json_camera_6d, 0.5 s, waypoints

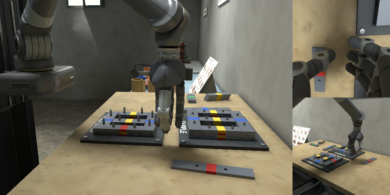R 58 68 726, 0 97 24, 22 -24 95, 21, tips 0 -23 176, 30 21 178, 0 21 178, -30 21 178. Base. Camera 334, -1 -97 -24
{"arm": {"position": [0.058, 0.068, 0.726], "rotation": [-0.975, -0.052, 0.214, 0.221, -0.238, 0.946], "gripper": 0.021, "thumb": [0.000, -0.023, 0.176], "index": [0.030, 0.021, 0.178], "middle": [0.000, 0.021, 0.178], "ring": [-0.030, 0.021, 0.178]}, "base": [0.000, 0.000, 0.000]}

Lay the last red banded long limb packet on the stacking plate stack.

{"arm": {"position": [0.150, 0.096, 0.645], "rotation": [-0.958, -0.059, 0.282, 0.288, -0.230, 0.930], "gripper": 0.022, "thumb": [0.000, -0.023, 0.176], "index": [0.030, 0.021, 0.178], "middle": [0.000, 0.021, 0.178], "ring": [-0.030, 0.021, 0.178]}, "base": [0.000, 0.000, 0.000]}
